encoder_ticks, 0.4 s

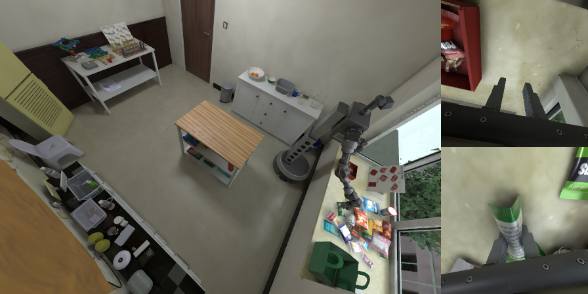R joints 25 22 21 43 -18 -69 52, 510 -556 636, 4 -8 -100, 89 46 0, 24. L joints 1 2 -14 106 39 -89 -24, 463 236 737, 30 -2 -95, -1 100 -3, 32. Torso joints 772. Base. Camera -522 -1715 2180, -24 50 -83, 80 59 12
2336,2293,2284,2540,1844,1258,2640,24,2062,2073,1884,3255,2497,1037,1773,32,772,0,0,2048

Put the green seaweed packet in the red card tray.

2338,2294,2283,2536,1845,1260,2639,12,2062,2073,1884,3254,2497,1037,1773,32,772,0,0,2048
